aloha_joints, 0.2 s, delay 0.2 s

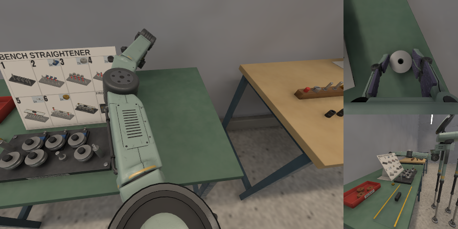R joints -21 100 105 40 108 86 -88, 975 156 36, 20 54 -82, 94 -35 0, 53. Torso joints 620. Base. Head -7 49. Camera 235 -9 497, 66 -8 -75, -12 -99 0
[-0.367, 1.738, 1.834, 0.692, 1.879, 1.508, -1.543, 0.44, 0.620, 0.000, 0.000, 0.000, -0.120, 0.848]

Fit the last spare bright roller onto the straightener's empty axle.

[-0.593, 1.862, 1.761, 1.215, 1.846, 1.505, -1.604, 0.35, 0.620, 0.000, 0.000, 0.000, -0.121, 0.848]
